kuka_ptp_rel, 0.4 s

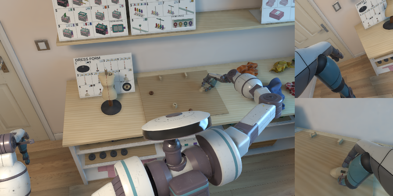R joints 106 73 -99 63 146 -39 -28, 777 -645 832, 7 52 -85, 100 -7 4, 16, tips 21 30 153, 24 80 155, 9 54 82. L joints 28 60 46 120 72 -103 7, 503 597 1106, 0 0 -100, -100 0 0, 119, tips 22 14 152, 30 -130 154, 6 -130 154. Torso joints 408. Base. Camera -305 301 2150, 63 -27 -73, -38 -92 1

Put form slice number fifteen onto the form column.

R: PTP_REL {A1 2.21, A2 1.13, A3 0.06, A4 1.76, A5 -3.03, A6 -0.77, A7 3.22}
R: GRIP(1.1)
R: SET_middle({middle_x 0.0, middle_y 1.1, middle_z -1.3})
L: PTP_REL {A1 -0.03, A2 -0.06, A3 0.10, A4 0.01, A5 0.01, A6 -0.04, A7 -0.06}
